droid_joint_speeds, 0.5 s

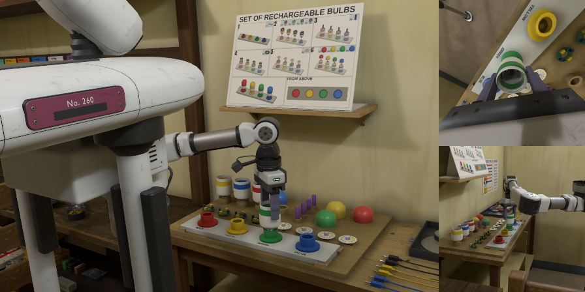R joints -51 92 79 118 83 99 152, 662 -59 914, 0 0 -100, 63 78 0, 58. Torso joints 580. Base. Camera -325 -634 1378, 78 58 -23, 58 -81 -6

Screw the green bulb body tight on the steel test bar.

[0.01, -0.01, -0.01, -0.01, 0.00, 0.01, 0.25, 0.53, 0.000, 0.000, 0.000, 0.000]
